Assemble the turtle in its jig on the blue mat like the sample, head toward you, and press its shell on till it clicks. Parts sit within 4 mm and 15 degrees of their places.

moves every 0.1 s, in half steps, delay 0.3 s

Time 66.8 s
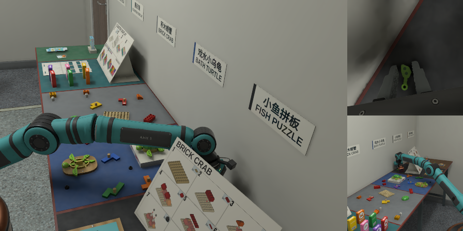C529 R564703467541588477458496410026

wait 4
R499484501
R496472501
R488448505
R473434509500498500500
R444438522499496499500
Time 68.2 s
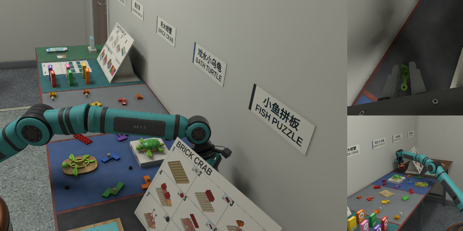C529 R555692470541588477459495409017

R346496554501492501500
R343496551501494501500
R342498547500494503500
R343496541500494503500
R341496537500492503500
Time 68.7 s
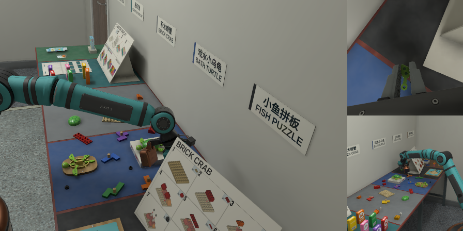C529 R523692482543588480465496407017

R340496533501492501500
R339496528501492501500
R338498521501494501500
R338498518501494501500
R338498516501492501500
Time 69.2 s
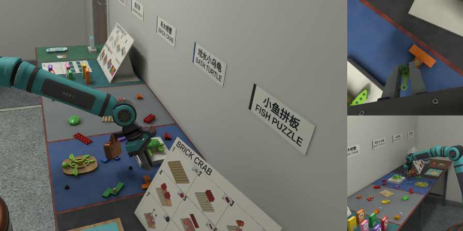C529 R489692491544588482470495405017

R344496516500492500500
R352498513499492501500
R378508512
R409522507500496503500
R446528503
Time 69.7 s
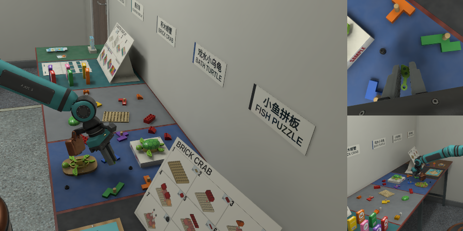C529 R454692495545588485475496403017

R474526502
R490514501
hold
hold
R497498500
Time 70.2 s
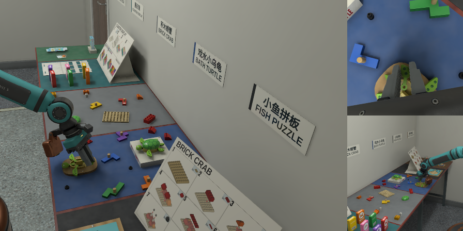C529 R439697496544588486478495403017

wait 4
R497498500
R497500500
R497502500
R499502499
R499502499
